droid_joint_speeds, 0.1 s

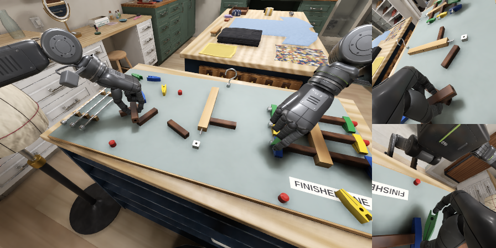R joints 92 47 -63 93 126 -105 -87, 433 -194 77, 8 11 -99, -78 63 0, 41, tips 14 6 125, 15 79 125, 6 45 63, -11 43 56, -22 42 51. L joints 125 61 -107 100 121 -61 -30, 500 235 77, -1 1 -100, -44 90 1, 7, tips 15 -32 124, 16 -61 125, 6 -45 63, -10 -43 56, -22 -42 51. Torso joints 187. Base. Camera 157 13 391, 69 11 -72, 14 -99 -2

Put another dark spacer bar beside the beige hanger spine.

[-0.29, -0.29, 0.31, -0.51, -0.01, 0.06, -1.38, 0.73, 0.000, 0.000, 0.000, 0.000, 0.000, 0.000, 0.000, 0.000, 0.000, 0.000, 0.000, 0.000, 0.000, 0.000, 0.000, 0.24, -0.63, -0.31, 0.30, -1.15, 0.50, 2.40, 1.00, 0.000, 0.000, 0.000, 0.000, 0.000, 0.000, 0.000, 0.000, 0.000, 0.000, 0.000, 0.000, 0.000, 0.000, 0.000, 0.000, 0.000, 0.000, 0.00]
